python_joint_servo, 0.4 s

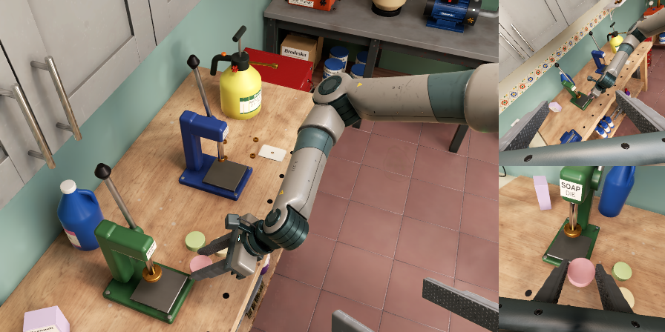R joints 42 52 -70 110 11 -76 -91, 650 -380 107, 65 -29 -71, -41 -91 -1, 51. L joints 64 26 -27 138 -101 88 6, 478 2 558, 32 -81 -50, -94 -19 -29, 128. Torso joints 800. Camera 685 183 1031, -17 -66 -73, -97 26 0
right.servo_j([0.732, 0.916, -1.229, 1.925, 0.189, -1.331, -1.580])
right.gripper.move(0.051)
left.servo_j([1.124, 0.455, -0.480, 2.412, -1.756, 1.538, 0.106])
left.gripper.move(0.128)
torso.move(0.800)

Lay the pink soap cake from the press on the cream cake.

right.servo_j([0.671, 1.072, -1.220, 2.051, 0.184, -1.293, -1.538])
right.gripper.move(0.041)
left.servo_j([1.123, 0.456, -0.480, 2.410, -1.756, 1.538, 0.104])
